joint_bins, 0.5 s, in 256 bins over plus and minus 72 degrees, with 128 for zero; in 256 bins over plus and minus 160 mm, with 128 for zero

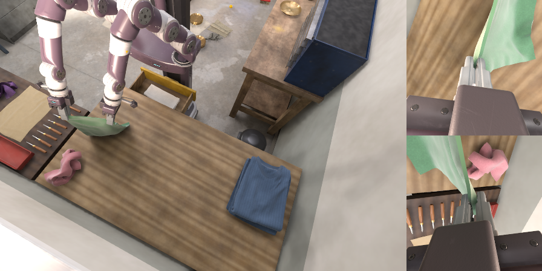R joints -4 46 -10 102 -1 12 -105, 613 -148 1065, 49 3 -87, 81 34 47, 11. L joints -16 38 -9 117 2 4 -55, 540 49 1066, 48 -14 -87, -83 -38 -40, 5. Torso joints 796. Base. Camera 715 559 1884, -35 -10 -93, -43 90 7

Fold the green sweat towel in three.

122 113 127 138 128 121 159 19 139 123 124 121 126 132 94 12 128 128 128 128
